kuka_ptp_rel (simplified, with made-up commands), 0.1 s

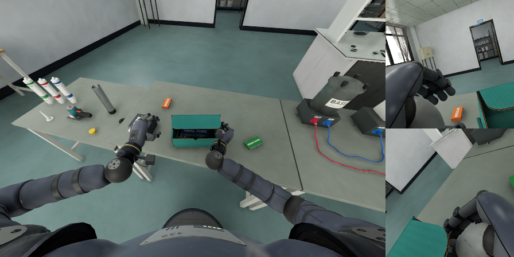R joints 18 24 -56 111 -48 -85 164, 549 -136 144, 94 25 -23, 25 -97 -6, 0, tips 15 40 124, 21 51 124, 4 53 125, -13 52 121, -27 50 110. L joints 27 62 -65 139 -37 -60 111, 472 151 217, 68 -37 -63, -72 -16 -68, 42, tips 15 -18 124, 21 -75 125, 4 -75 125, -13 -76 121, -27 -78 109. Torso joints 736. Base. Head 0 52. Camera 125 0 641, 62 0 -78, 0 -100 0

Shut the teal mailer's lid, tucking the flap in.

L: PTP_REL {A1 2.13, A2 -1.71, A3 -0.98, A4 0.11, A5 2.82, A6 0.15, A7 -5.71}
L: GRIP(44.7)
L: SET_thumb({thumb_x -0.1, thumb_y 1.7, thumb_z 0.0})
L: SET_index({index_x 0.0, index_y -2.0, index_z 0.0})
L: SET_middle({middle_x 0.0, middle_y -1.0, middle_z 0.0})
L: SET_ring({ring_x 0.0, ring_y -0.9, ring_z 0.0})
